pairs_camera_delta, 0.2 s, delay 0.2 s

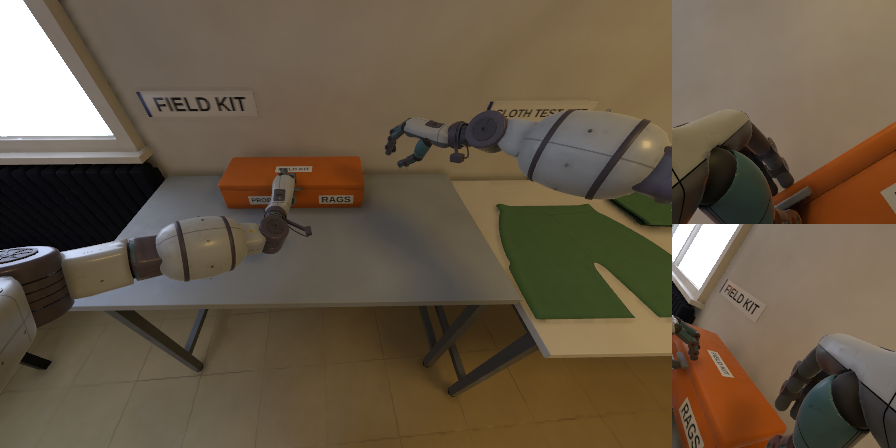R 186 -209 740, -36 36 86, -61 -79 7, 30, tips 21 33 154, 30 83 155, 6 83 155. L -159 -130 861, -1 -21 98, 0 98 21, 25, tips 21 -35 153, 30 -81 155, 6 -82 154. Base. Head 0 45. Camera 1447, 0 -71 -71

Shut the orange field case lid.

R: position x=+0 y=+0 z=+1 thumb thumb_x=+0 thumb_y=+0 thumb_z=+0 index index_x=+0 index_y=+0 index_z=+0 middle middle_x=+0 middle_y=+0 middle_z=+0 | L: position x=+0 y=+5 z=+6 rotation rx=-0.4 ry=+0.0 rz=+0.0 grip=-14 thumb thumb_x=+0 thumb_y=-1 thumb_z=+0 index index_x=+0 index_y=+2 index_z=+0 middle middle_x=+0 middle_y=+3 middle_z=-1 | base forward=+0 left=+0 turn_left=+0.0
